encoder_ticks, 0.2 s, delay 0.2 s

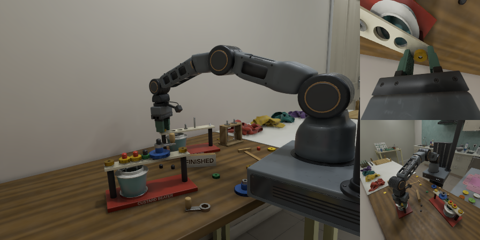R joints -4 62 48 0 70 168, 680 49 134, 0 0 -100, -28 96 0, 34. Torso joints 575. Base. Camera -107 691 365, 71 -68 -19, -70 -71 -6
1997,2758,2589,2049,2846,3963,34,575,0,0,2048

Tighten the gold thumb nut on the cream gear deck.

1996,2761,2587,2048,2846,3505,34,575,0,0,2048
